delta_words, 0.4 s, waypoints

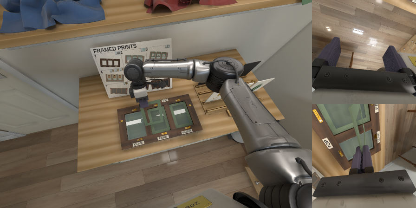R -57 528 234, 15 87 -47, 18 -49 -85, 1. L -377 240 -133, 0 100 0, 94 0 34, 94. Base. Head -20 66. Camera 1522, 0 91 41, 100 0 0

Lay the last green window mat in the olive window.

R left 89 down 15 near 43 tipnear 9 tipright 3 close 1 L left 1 tipaway 0 B500500500
